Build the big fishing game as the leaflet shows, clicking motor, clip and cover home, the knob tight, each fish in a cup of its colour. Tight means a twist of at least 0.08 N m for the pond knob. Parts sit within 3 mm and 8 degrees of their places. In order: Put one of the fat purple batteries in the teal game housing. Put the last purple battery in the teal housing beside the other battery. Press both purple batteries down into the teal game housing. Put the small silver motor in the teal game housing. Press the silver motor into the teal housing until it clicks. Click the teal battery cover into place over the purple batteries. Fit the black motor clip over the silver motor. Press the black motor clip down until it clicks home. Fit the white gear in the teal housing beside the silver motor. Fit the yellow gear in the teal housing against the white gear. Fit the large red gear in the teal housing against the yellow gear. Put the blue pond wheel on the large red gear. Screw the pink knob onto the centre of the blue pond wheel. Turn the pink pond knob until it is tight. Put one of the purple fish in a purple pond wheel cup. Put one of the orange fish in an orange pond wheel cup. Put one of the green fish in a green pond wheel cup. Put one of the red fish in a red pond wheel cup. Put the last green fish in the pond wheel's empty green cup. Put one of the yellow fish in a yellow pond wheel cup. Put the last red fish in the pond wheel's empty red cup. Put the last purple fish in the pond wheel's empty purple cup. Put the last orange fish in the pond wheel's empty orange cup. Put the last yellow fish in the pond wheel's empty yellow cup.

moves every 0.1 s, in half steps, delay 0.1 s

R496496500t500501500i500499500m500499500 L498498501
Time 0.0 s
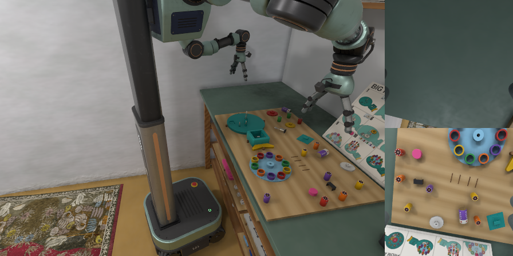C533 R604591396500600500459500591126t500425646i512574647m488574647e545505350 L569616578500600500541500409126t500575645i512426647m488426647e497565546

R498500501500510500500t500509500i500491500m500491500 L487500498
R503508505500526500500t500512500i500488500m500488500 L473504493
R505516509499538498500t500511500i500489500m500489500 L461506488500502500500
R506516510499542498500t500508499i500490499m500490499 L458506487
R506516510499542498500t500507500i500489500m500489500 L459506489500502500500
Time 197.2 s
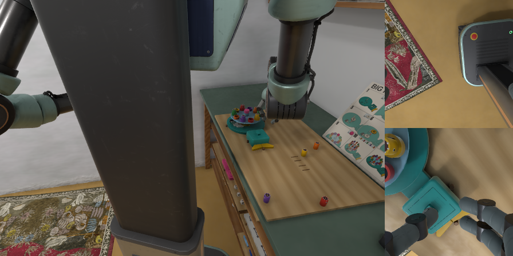C533 R581623445500600500586500448023t500479646i512519647m488519647e560566365 L424628407500600500591500459126t500575645i512426647m488426647e394545337

R523510396500506500500
R523510396498506501500
R522512395498506501500
R521512397500506500500
R523512396500506500500
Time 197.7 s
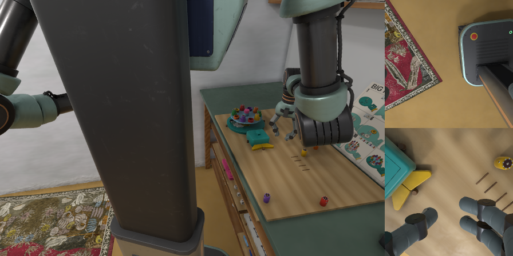C533 R587626420500600500583500444023t500479646i512519647m488519647e569564343 L424628407500600500591500459126t500575645i512426647m488426647e394545337

R521510397500506500500
R520510396498506501500
R521510397498506501500
R524512398500506500500
R522512399500506500500
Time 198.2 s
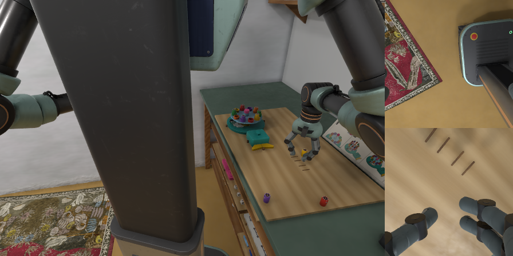C533 R593630391500600500579500439023t500479646i512519647m488519647e587544314 L424628406500600500591500459126t500575645i512426647m488426647e394545337

R521512397500506500500
R521514397500506500500
R518514411500506500500
R516514428
R511512447500502500500
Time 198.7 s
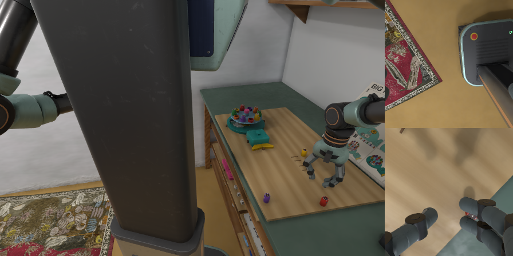C533 R598633366501600500576500435023t500479646i512519647m488519647e600522305 L424627406500600500591500459126t500575645i512426647m488426647e394545337

R508508465500502500500
R503504482
hold
hold
hold
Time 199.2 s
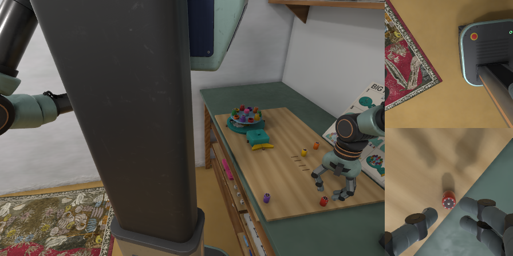C533 R600635359501600500575500434023t500479646i512519647m488519647e602519305 L424627406500600500591500459126t500575645i512426647m488426647e394545337

hold
hold
R497498502
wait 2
R498500501
hold
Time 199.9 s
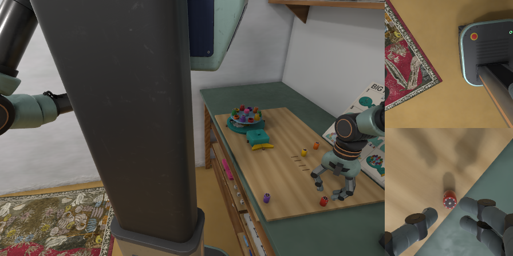C533 R600635359501600500575500434023t500479646i512519647m488519647e601519305 L424627406500600500591500459126t500575645i512426647m488426647e394545337

hold
R501514502
R501538502
R498544501
R497534502t500503500i500498500m500498500
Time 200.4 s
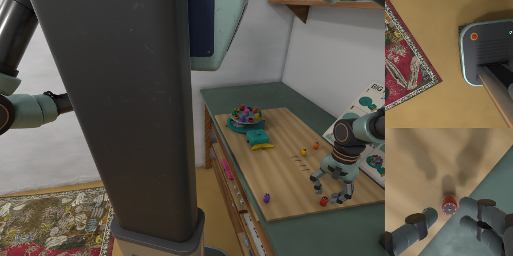C533 R600641359500600500575500434023t500479646i512519647m488519647e594528303 L424627406500600500591500459126t500575645i512426647m488426647e394545337

R498520501498500501500t500506500i500495500m500495500
R498510501i500495500m500495500
R498504501500500500500t500506500i500495500m500494500
Rt500506500i500494500m500494500
Rt500502499i500499499m500499499
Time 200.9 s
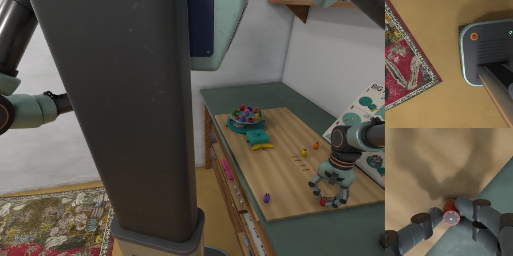C533 R600645359500600500575500434011t500486646i512514647m488513647e590532303 L424627406500600500591500459126t500575645i512426647m488426647e394545337

Rt500504497i500497498m500497498
Rt500508496i500494497m500495497
Rm500494498
hold
R500484500i500493498
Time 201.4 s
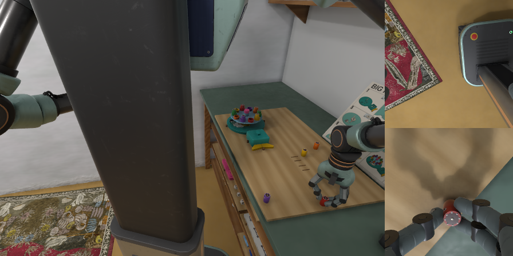C533 R600645359500600500575500434009t500487645i512514646m488512646e590532303 L424627406500600500591500459126t500575645i512426647m488426647e394545337

R501462502
R491456528
R478466566
R471474593500502500500
R469478601
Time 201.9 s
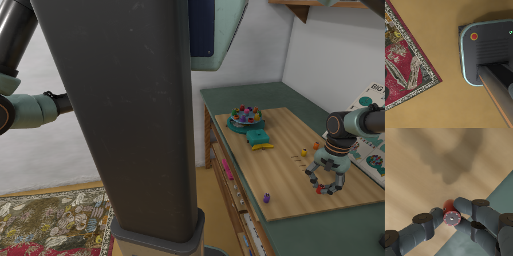C533 R596636370500600500575500434009t500487645i512513646m488512646e593532306 L424627406500600500591500459126t500575645i512426647m488426647e394545337

R467480602
R468482597
R469482599
R469484599
R469484599500502500500
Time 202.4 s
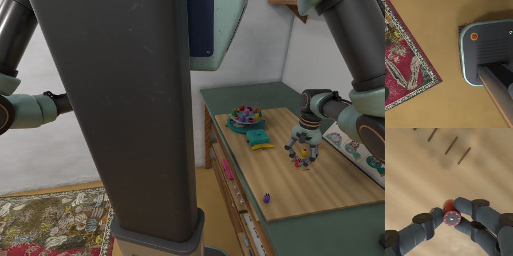C533 R589632394500600500575500434009t500487645i512513646m488512646e580550317 L424627406500600500591500459126t500575645i512426647m488426647e394545337

R469482599
R469482599
R470482600
R470484596
R469484599
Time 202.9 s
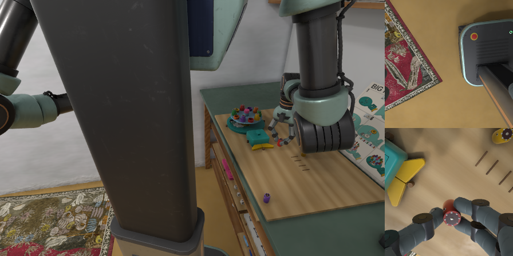C533 R581628420500600500574500433009t500487645i512513646m488512646e565565341 L424628407500600500591500459126t500575645i512426647m488426647e394545337

R469482599500502500500
R469482599
R469482599
R470482596
R472486595
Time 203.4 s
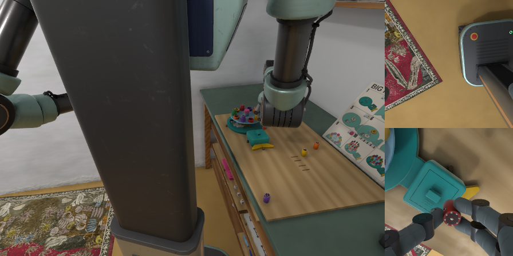C533 R573623449500600499574500432009t500487645i512513646m488512646e552565372 L424628407500600500591500459126t500575645i512426647m488426647e394545337

R470490596
R473500585502502499500
R477508571
R485510550
R491506533
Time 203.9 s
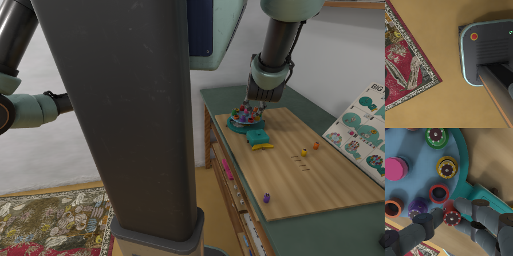C533 R566624470500600499573499432009t500487645i512513646m488512646e549557393 L424628407500600500591500459126t500575645i512426647m488426647e394545337

R496502514
hold
R499498498
hold
hold
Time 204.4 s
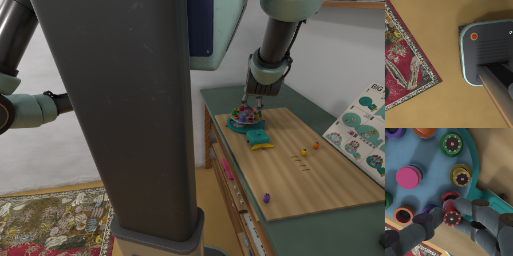C533 R565625472500600500573500432009t500487645i512513646m488512646e549556395 L424628407500600500591500459126t500575645i512426647m488426647e394545337

hold
R502498496
R504498495
hold
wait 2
R499508498
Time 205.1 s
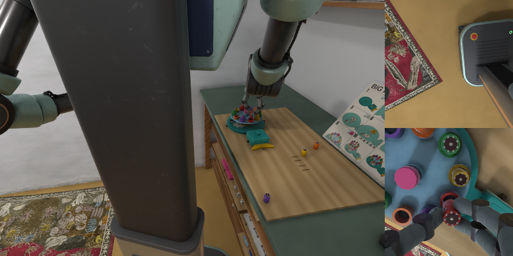C533 R566625471500600500573500432009t500487645i512513646m488512646e549556394 L424628407500600500591500459126t500575645i512426647m488426647e394545337

R499516498
R501518497
R501516497
R501514497
R499512498
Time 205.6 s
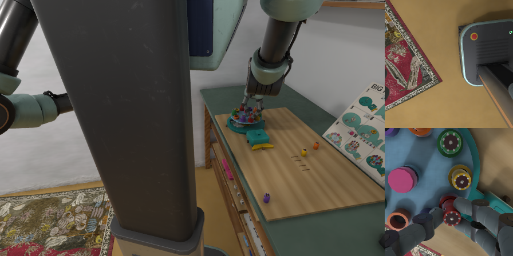C533 R566629471500600500573500432009t500487645i512513646m488512646e549556395 L424628407500600500591500459126t500575645i512426647m488426647e394545337

R499508498
hold
hold
R501498497
Rt500505498i500495498m500496499
R501500497t500502499i500498499m500499499
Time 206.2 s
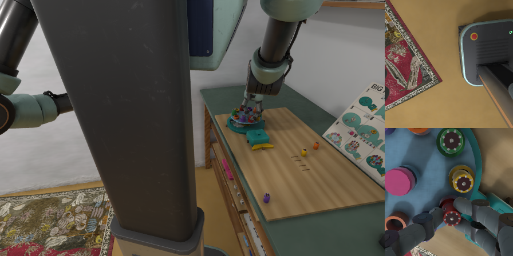C533 R566631471500600500573500432009t500487645i512513646m488512646e550556395 L424628407500600500591500459126t500575645i512426647m488426647e394545337

R501502497t500499500i500501500m500501500
Rt500498500i500502500m500502500
Rt500497500i500503500m500503500
Rt500496500i500504500m500504500
hold
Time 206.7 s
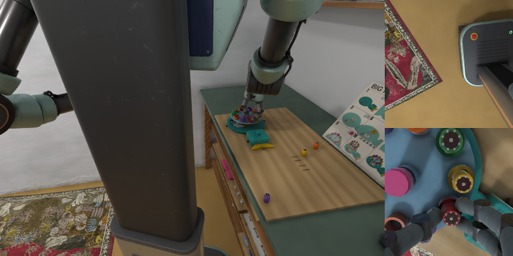C533 R566631471500600500573500432014t500484645i512516646m488515646e550556395 L424628407500600500591500459126t500575645i512426647m488426647e394545337

hold
R500482500t500498500m500502500
R499458498
R498450473t500498500i500501500m500502500
R494460434
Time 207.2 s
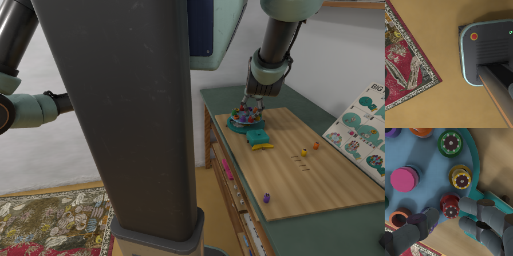C533 R566625470500600500573500432021t500480645i512519647m488518646e549558392 L424628407500600500591500459126t500575645i512426647m488426647e394545337

R492478403
R490494390500498500500
R490506390
R492512394
R492514394
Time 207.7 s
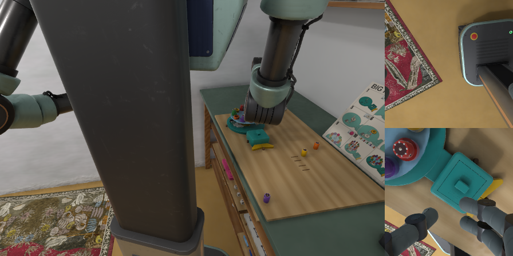C533 R563623444500600501574500432023t500480645i512519647m488519646e543567367 L424628407500600500591500459126t500575645i512426647m488426647e394545337

R490514395
R491514397498498501500
R490514395
R491512392
R491512397
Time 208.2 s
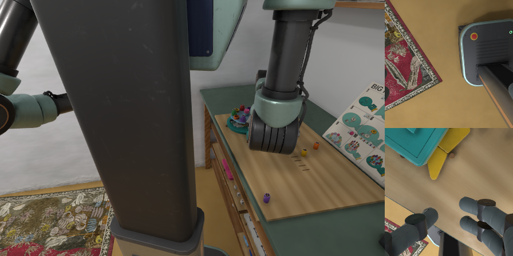C533 R561626419500600500574500433023t500480645i512519647m488519646e541568345 L424628407500600500591500459126t500575645i512426647m488426647e394545337

R491514397
R491514397
R491512397500498500500
R490514395
R491514397
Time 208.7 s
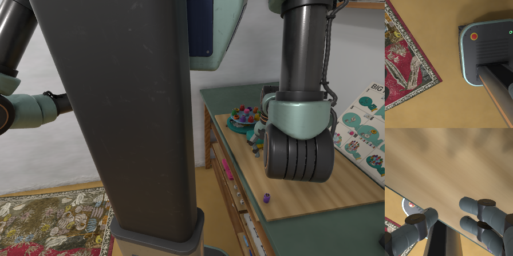C533 R558630389500600500575500434023t500480645i512519647m488519646e541558313 L424628407500600500591500459126t500575645i512426647m488426647e394545337

R490516399
R492516410
R493516423
R496514445500498500500
R497510463
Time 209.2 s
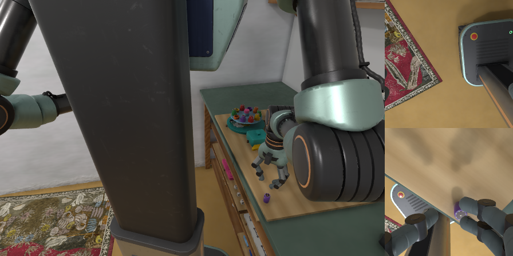C533 R556634367500600500575500434023t500480645i512519647m488519646e544545295 L424628406500600500591500459126t500575645i512426647m488426647e394545337

R499506482
hold
R500500500
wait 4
R500500504
hold
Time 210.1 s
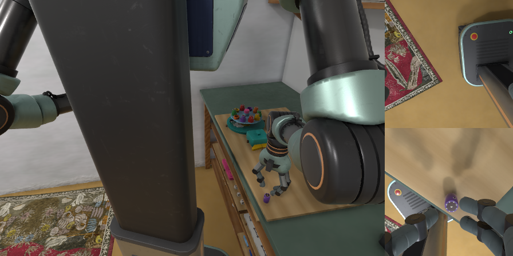C533 R556635365500600500576500435023t500480645i512519647m488519646e544544294 L424628406500600500591500459126t500575645i512426647m488426647e394545337

hold
hold
R499522494
R497544490
R498544492
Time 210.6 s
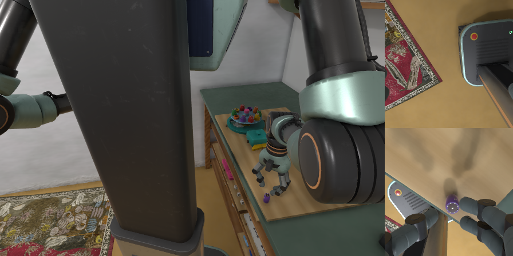C533 R556638364500600500576500434023t500480645i512519647m488519646e543545295 L424628406500600500591500459126t500575645i512426647m488426647e394545337

R499530498t500504500i500496500m500496500
R500516500i500495500
R500508500t500505500i500495500m500496500
Rt500505500i500495500m500495500
R501500502t500504500i500495500
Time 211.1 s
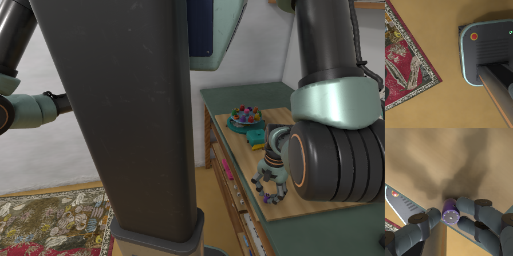C533 R555645364500600500576500435014t500484645i512515647m488516646e542546297 L424628406500600500591500459126t500575645i512426647m488426647e394545337

Rt500505500i500495500m500495500
Rt500501499i500498499m500500499
Rt500504498i500496498m500498499
Rt500508496i500494497m500496498
R500496500t500509496i500493497m500494498
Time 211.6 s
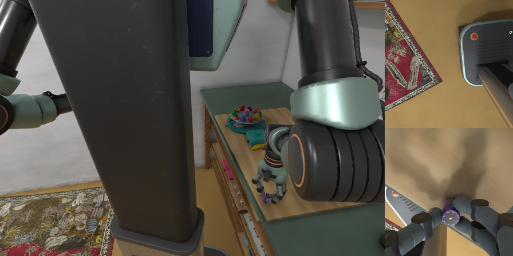C533 R555645364500600500576500435010t500486645i512513647m488513646e542546297 L424628406500600500591500459126t500575645i512426647m488426647e394545337

R500478500t500508497
R504460507497498499500
R514458540497488499500
R525466578500474500500t500505498i500495498m500497499
R532474604500468500500
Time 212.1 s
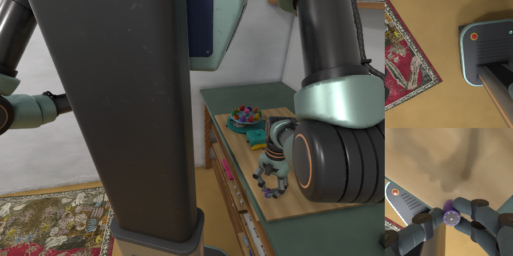C533 R557637369500600500579500439009t500487645i512513647m488512646e545549300 L424628406500600500591500459126t500575645i512426647m488426647e394545337

R534476607500468500500
R534476607500468500500
R536478606500466500500
R533480601498468501500
R534478603500468500500
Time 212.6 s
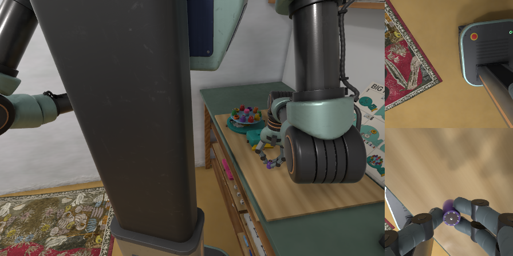C533 R566632396500600500594500465009t500487645i512513647m488512646e551562322 L424628407500600500591500459126t500575645i512426647m488426647e394545337

R532478604500468500500
R533478605500466500500
R534478603500466500500
R533478601502468499500
R534478603502468499500
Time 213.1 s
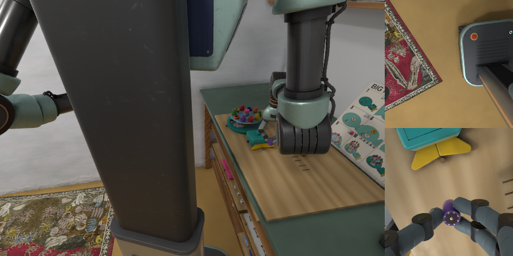C533 R575626424500600499600500495009t500487645i512513647m488512646e557567349 L424628407500600500591500459126t500575645i512426647m488426647e394545337

R534478603500468500500
R533478605500468500500
R534480607502468499500i500494498
R535486604502468499500t500507498i500493498m500496499
R530494591500470500500t500507497i500493497m500495498
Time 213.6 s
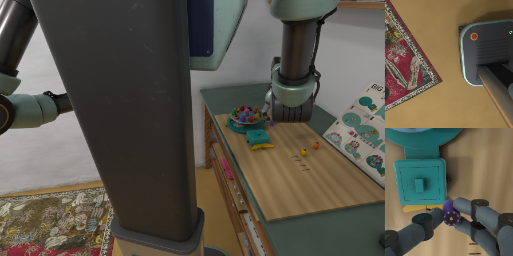C533 R584621451500600499597500523009t500487645i512513647m488512646e562562378 L424628407500600500591500459126t500575645i512426647m488426647e394545337

R517498557502480499500
R506498518502492499500
hold
Rt500505498i500495498m500498499
hold
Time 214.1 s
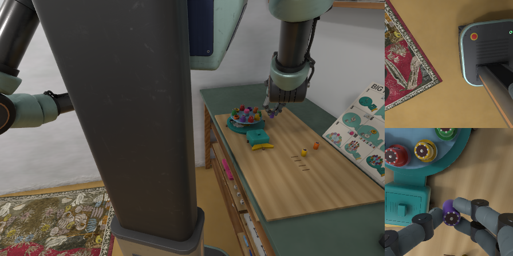C533 R587621462500600500594500535008t500487645i512513646m488512646e563559386 L424628407500600500591500459126t500575645i512426647m488426647e394545337

hold
Rt500505499m500497499
hold
hold
R500498496
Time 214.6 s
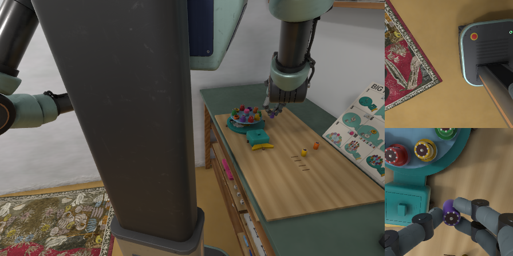C533 R587621462500600500594500535009t500487645i512513646m488513646e563559386 L424628407500600500591500459126t500575645i512426647m488426647e394545337

hold
hold
B504501502
B515506508
B530512516
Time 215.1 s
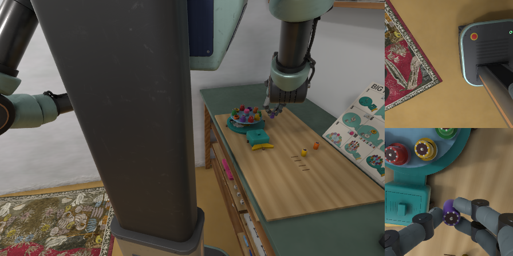C533 R587621462500600500594500535009t500487645i512513646m488513646e562559389 L424627407500600500591500459126t500575645i512426647m488426647e394545339

B543517523
B549519526
B548519525
B539515520
B524510513
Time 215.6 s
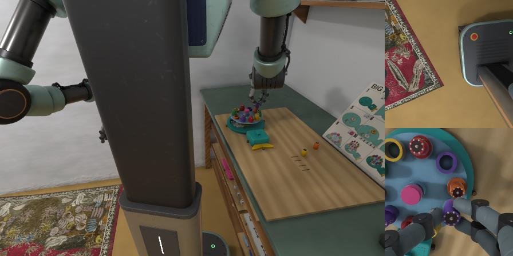C533 R574622496501600499590500543009t500487645i512513646m488513646e555559420 L416628428500600500594500467126t500575645i512426647m488426647e392545356

hold
hold
hold
hold
hold
